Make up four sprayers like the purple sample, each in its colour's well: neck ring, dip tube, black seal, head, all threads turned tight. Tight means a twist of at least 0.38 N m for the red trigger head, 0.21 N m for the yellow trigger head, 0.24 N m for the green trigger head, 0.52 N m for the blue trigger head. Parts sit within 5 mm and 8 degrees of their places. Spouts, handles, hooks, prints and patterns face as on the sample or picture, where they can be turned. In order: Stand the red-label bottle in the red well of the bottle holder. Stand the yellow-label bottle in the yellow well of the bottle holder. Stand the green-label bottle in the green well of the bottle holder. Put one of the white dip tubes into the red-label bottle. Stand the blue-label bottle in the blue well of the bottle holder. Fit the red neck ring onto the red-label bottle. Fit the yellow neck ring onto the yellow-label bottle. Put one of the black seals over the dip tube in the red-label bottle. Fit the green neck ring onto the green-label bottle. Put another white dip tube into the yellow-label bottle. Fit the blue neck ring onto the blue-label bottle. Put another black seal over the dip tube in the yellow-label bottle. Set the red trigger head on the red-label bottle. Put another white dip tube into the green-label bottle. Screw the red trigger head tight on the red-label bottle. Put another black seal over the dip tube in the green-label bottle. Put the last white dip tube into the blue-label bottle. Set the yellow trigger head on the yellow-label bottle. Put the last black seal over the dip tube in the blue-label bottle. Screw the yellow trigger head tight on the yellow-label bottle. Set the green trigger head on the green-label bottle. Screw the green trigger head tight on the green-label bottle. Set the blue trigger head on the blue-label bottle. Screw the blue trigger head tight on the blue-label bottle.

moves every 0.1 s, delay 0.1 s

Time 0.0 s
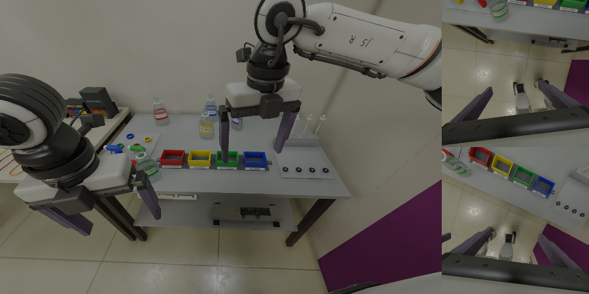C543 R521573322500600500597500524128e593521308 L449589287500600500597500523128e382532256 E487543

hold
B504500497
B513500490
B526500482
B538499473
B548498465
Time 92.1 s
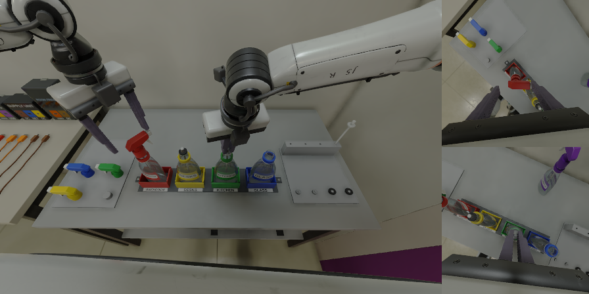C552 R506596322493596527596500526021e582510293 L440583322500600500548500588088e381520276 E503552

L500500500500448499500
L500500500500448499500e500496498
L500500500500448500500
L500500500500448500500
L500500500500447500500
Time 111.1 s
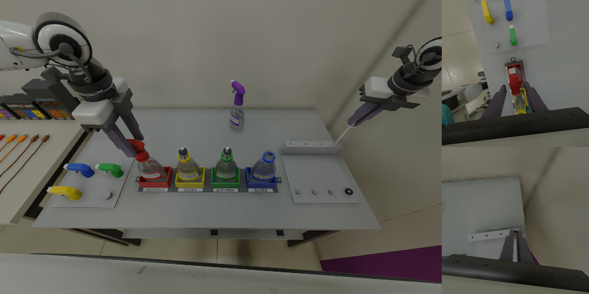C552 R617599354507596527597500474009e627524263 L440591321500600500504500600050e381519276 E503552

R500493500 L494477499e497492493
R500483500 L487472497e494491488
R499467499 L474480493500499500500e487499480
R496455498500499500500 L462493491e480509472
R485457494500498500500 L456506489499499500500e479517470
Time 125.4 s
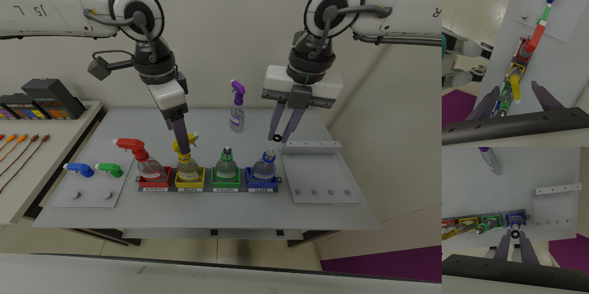C552 R538581321500600500597500474023e603509283 L473583321500600500442500581088e404508293 E503552

L500500500500448500500e503489497
L500500500500448500500
L500500500500447500500
L500500500500447500500
L500500500500448500500e505488496
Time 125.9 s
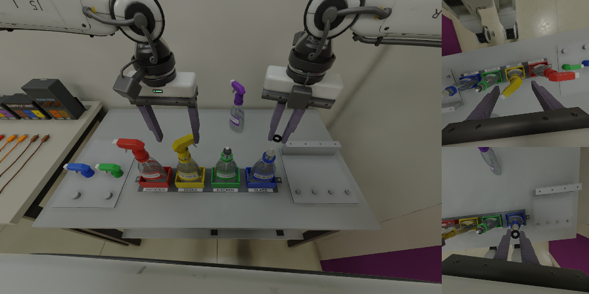C552 R539582321500600500597500474023e603509283 L473583321500600500400500494088e405504291 E503552

L500499500500448500500
L500500500500448500500
L500500500500448500500
L500501500500450500500
L500510500500462500500
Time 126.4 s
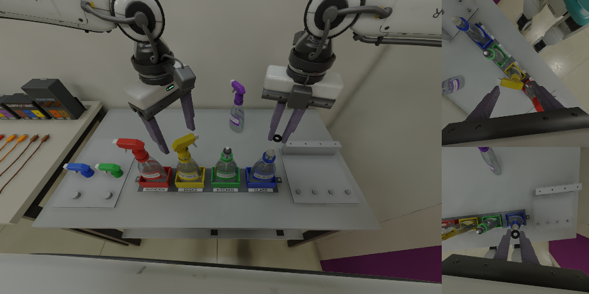C552 R539582321500600500597500474023e604509283 L473583321500600500451500413088e407498289 E503552

L500518500500475500460
L500518500500481500460
L500513500500483500460e506498502
L500507500500490500460
L500502500500497500460
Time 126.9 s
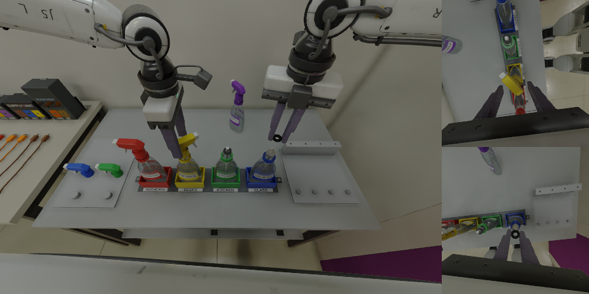C552 R539582321500600500597500474023e604509283 L473590321500600500502500400056e410497290 E503552

L500500500500500500463
hold
hold
hold
R500507501 L500500500500515500500
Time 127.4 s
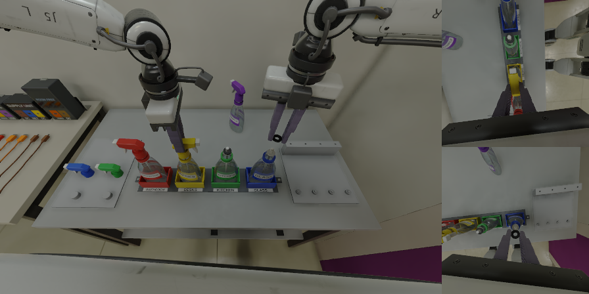C552 R539582321500600500597500474023e603509283 L473591321500600500504500400021e410497290 E503552

R500515501 L500500500500532500500
R500520500 L500500500500543500500
R500520500 L500500499500549500500
R500519499 L500500499499552500500
R501517499 L500500500499553500500
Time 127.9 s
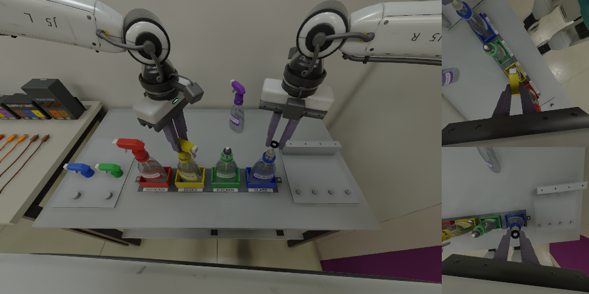C552 R539589321500600500597500474023e604513284 L473591321500600501446501416021e408501291 E503552

R500514500e499503501 L500501499499553500500e497508503
R500511500 L500501499499553500500
R500507500 L500500499499552500500
R500504500499500500519 L500500499499552500500
L500500499499553500500
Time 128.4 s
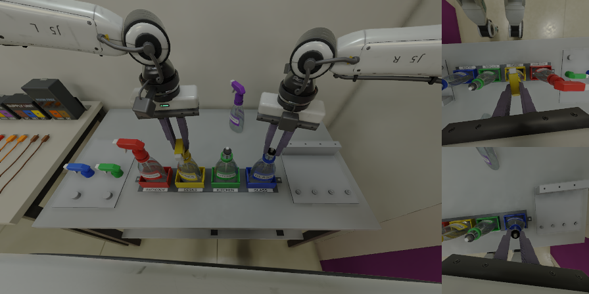C552 R539597321500600500597500474023e603516285 L473591321500600501400500501021e405506293 E503552

L500500499499553500500e499506502
L500501499499552501500
L500500499499552501500
L500500499499553500500
L499500499499553500500
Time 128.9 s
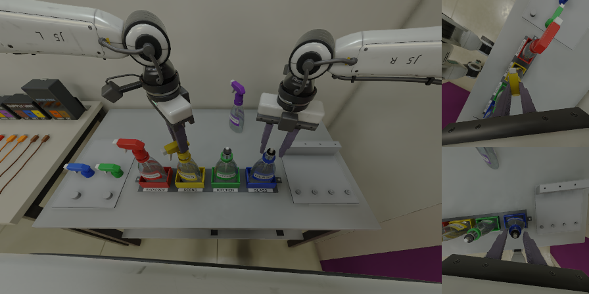C552 R539597321500600500597500474042e603516285 L473591321500600501447499585021e404511294 E503552

L500500499499553500500e499505501
L500500500499552501500
L500500500499552501500
L500500500499553500500
L500500499499553500500e499505501
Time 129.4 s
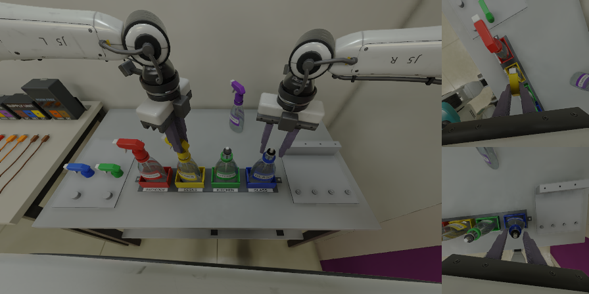C552 R539597321500600500597500474042e603516285 L473591321500600501543499590021e403515295 E503552

L500500499500553500500
L500500499500553500500
L500501500499552500500e500504501
L500501500499552501500
L500500500500553501500
